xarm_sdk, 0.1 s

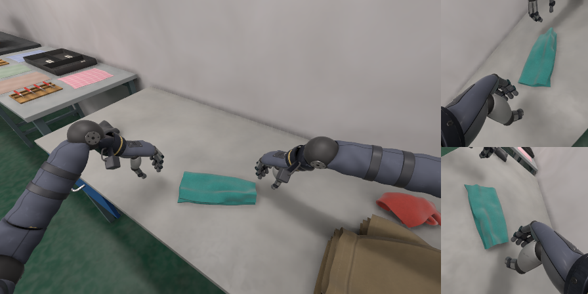R 522 -152 893, 0 0 -100, 79 61 1, 38, tips 15 21 124, 21 73 126, 4 73 125, -12 74 122, -28 76 109. L 546 228 909, 0 0 -100, -64 77 0, 32, tips 15 -23 124, 21 -70 125, 4 -71 125, -12 -71 122, -28 -73 109. Base. Head 0 42. Camera 134 0 1386, 74 0 -67, 0 -100 0
right.set_servo_cartesian([521.6, -151.9, 893.4, 179.7, 0.0, 127.6])
right.set_gripper_position(334)
right.move_thumb(15.1, 20.5, 124.1)
right.move_index(20.8, 73.2, 125.7)
right.move_middle(3.9, 73.2, 125.1)
right.move_ring(-12.2, 73.8, 121.9)
right.move_little(-27.7, 75.7, 108.9)
left.set_servo_cartesian([546.2, 227.9, 908.6, -179.8, 0.1, -139.9])
left.set_gripper_position(287)
left.move_thumb(14.8, -23.2, 124.5)
left.move_index(20.8, -70.3, 125.4)
left.move_middle(4.0, -70.8, 125.5)
left.move_ring(-12.4, -70.7, 121.5)
left.move_little(-27.7, -72.6, 109.0)
base.move(0.0, 0.0, 0.0)
head.move(0.0, 41.9)

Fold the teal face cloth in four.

right.set_servo_cartesian([517.6, -139.1, 887.4, 179.1, 0.1, 120.1])
right.set_gripper_position(336)
right.move_thumb(15.3, 20.3, 124.1)
right.move_index(20.8, 73.3, 125.6)
right.move_middle(3.9, 73.3, 125.1)
right.move_ring(-12.2, 73.8, 121.8)
right.move_little(-27.7, 75.9, 108.9)
left.set_servo_cartesian([546.4, 228.0, 908.4, -179.8, 0.0, -139.9])
left.set_gripper_position(286)
left.move_thumb(14.8, -23.3, 124.5)
left.move_index(20.9, -71.2, 125.1)
left.move_middle(4.1, -71.3, 125.6)
left.move_ring(-12.0, -70.6, 121.3)
left.move_little(-28.0, -73.0, 109.5)
